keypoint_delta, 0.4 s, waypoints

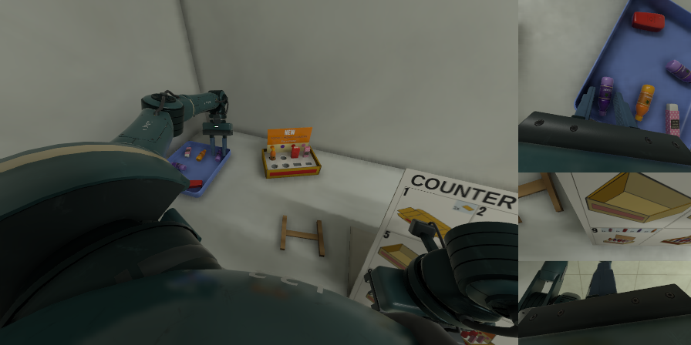R 211 371 51, 0 100 -1, 99 0 -16, 0. L -167 436 576, -3 88 -47, -100 0 5, 34. Base. Head 42 44. Camera 462, 0 69 72, 100 0 0

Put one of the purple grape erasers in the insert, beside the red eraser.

R500500500496500501505500499 L500511501 B500500500 E499500
